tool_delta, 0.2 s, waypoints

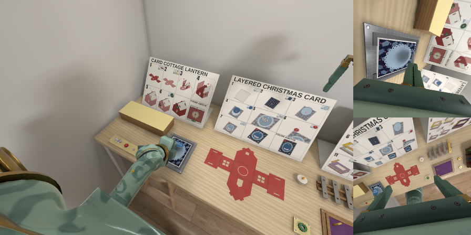R 462 242 315, 0 100 0, 79 0 -62, 110. L -14 583 390, 36 65 67, 31 -76 57, 1. Base. Head 29 46. Camera 660, 0 72 70, 100 0 0

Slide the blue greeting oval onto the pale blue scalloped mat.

R500500500 L498497502500500500499
